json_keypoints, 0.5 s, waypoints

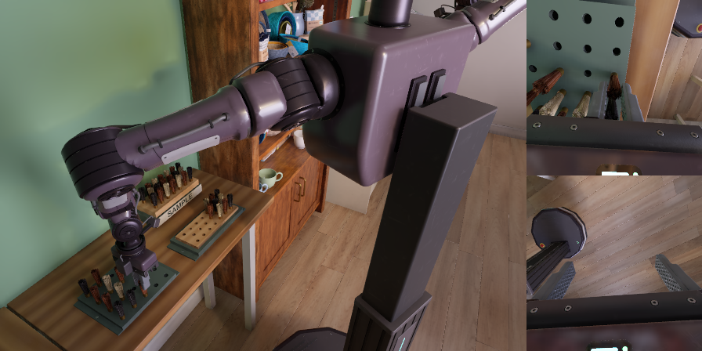R 192 -589 491, 0 0 -100, 0 -100 0, 110. L 330 472 71, 0 0 -100, -92 -39 0, 18. Base. Camera -357 597 839, 65 -51 -56, -61 -79 1
{"right": {"points": [192.4, -588.7, 610.8, 192.1, -523.6, 490.9, 192.1, -653.6, 490.7]}, "left": {"points": [330.0, 472.2, 191.5, 312.5, 464.9, 71.5, 347.4, 479.7, 71.5]}, "base": [0.0, 0.0, 0.000]}

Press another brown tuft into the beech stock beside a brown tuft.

{"right": {"points": [192.2, -588.5, 611.0, 191.9, -523.3, 491.1, 191.9, -653.3, 490.8]}, "left": {"points": [340.3, 456.8, 237.4, 331.2, 453.0, 117.4, 349.6, 460.8, 117.4]}, "base": [0.1, 0.0, 0.000]}
